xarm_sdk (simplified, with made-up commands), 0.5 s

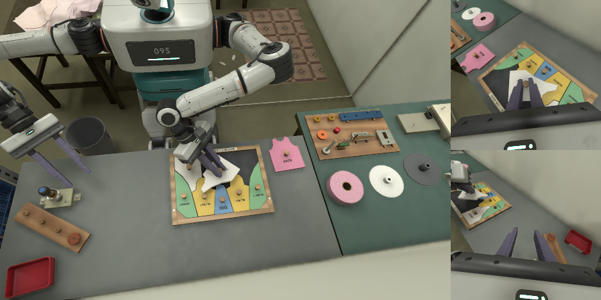R 500 -251 159, 59 49 -64, 65 -76 1, 44. L 492 146 77, 37 50 -79, 81 -59 0, 16. Base. Camera 780 89 805, -44 11 -89, 13 99 5
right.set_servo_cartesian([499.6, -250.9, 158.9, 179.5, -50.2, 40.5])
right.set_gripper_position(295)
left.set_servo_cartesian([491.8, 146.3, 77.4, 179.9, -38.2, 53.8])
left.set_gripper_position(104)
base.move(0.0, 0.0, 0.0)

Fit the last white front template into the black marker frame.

right.set_servo_cartesian([499.5, -250.9, 158.4, 179.6, -50.1, 40.5])
left.set_servo_cartesian([470.3, 197.8, 77.3, 180.2, -38.0, 74.8])
left.set_gripper_position(1)
